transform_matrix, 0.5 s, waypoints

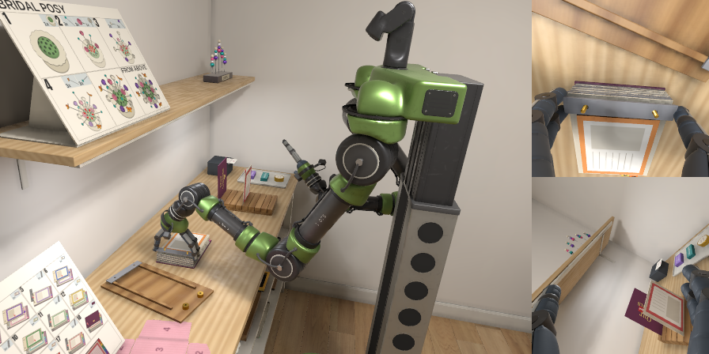R 316 -355 292, 59 -79 16, -35 -43 -83, 126, tips 0 -81 143, 12 79 143, -12 80 143. L 629 55 48, 1 -9 -100, 100 1 1, 126, tips 0 73 145, 12 -71 146, -12 -70 146. Base. Camera 155 1095 760, 17 -92 -36, -98 -20 6
right matrix: -0.730 -0.347 0.589 0.316 -0.434 -0.430 -0.792 -0.355 0.528 -0.833 0.163 0.292; gripper: 0.126; thumb: 0.000 -0.081 0.143; index: 0.012 0.079 0.143; middle: -0.012 0.080 0.143
left matrix: -0.010 1.000 0.014 0.629 0.996 0.011 -0.090 0.055 -0.091 0.013 -0.996 0.048; gripper: 0.126; thumb: 0.000 0.073 0.145; index: 0.012 -0.071 0.146; middle: -0.012 -0.070 0.146
base: 0.000 0.000 0.000

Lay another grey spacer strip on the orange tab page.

right matrix: -0.730 -0.348 0.589 0.317 -0.434 -0.430 -0.792 -0.355 0.529 -0.833 0.163 0.292; index: 0.012 0.080 0.144
left matrix: -0.010 1.000 0.011 0.629 0.996 0.011 -0.089 0.055 -0.089 0.010 -0.996 0.045; thumb: 0.000 0.078 0.144; index: 0.012 -0.076 0.146; middle: -0.012 -0.076 0.146
